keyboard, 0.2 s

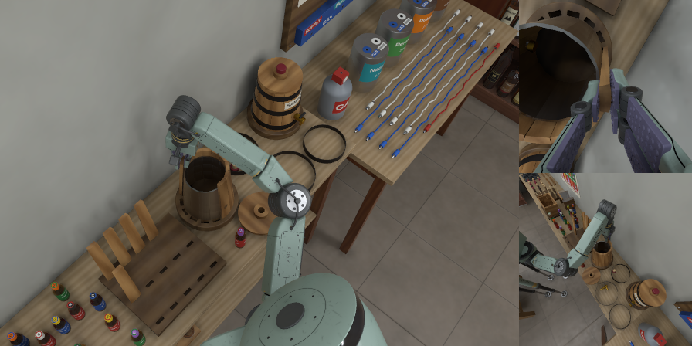R -151 1291 781, -8 100 3, -96 -9 25, 10. Base. Camera 1496, 5 86 50, 100 -6 0

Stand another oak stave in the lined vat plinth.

> f7 x10
